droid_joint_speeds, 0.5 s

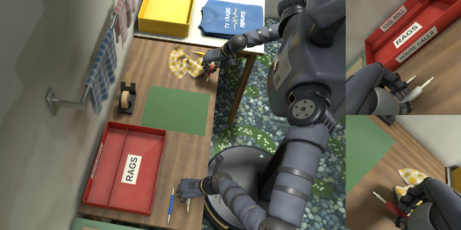R joints -39 39 2 122 13 -45 31, 315 -339 836, -1 0 -100, 100 -6 -1, 9, tips 16 35 124, 21 59 125, 4 58 125, -12 55 121, -28 55 109. L joints 48 72 -105 118 -6 -42 94, 373 300 841, 0 0 -100, -99 10 0, 8, tips 16 -34 125, 21 -58 125, 3 -56 125, -12 -53 122, -28 -53 109. Torso joints 824. Base. Camera 427 765 2099, 3 -54 -84, -99 -10 3

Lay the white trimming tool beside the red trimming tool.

[0.34, -0.30, -0.36, 0.14, -0.30, -0.41, -0.02, 1.00, 0.000, 0.000, 0.000, 0.000, 0.000, 0.000, 0.000, 0.000, 0.000, 0.000, 0.000, 0.000, 0.000, 0.000, 0.000, 0.09, -0.08, 0.03, 0.13, 0.18, -0.16, -0.16, 1.00, 0.000, 0.000, 0.000, 0.000, 0.000, 0.000, 0.000, 0.000, 0.000, 0.000, 0.000, 0.000, 0.000, 0.000, 0.000, 0.000, 0.000, 0.000, 0.000]
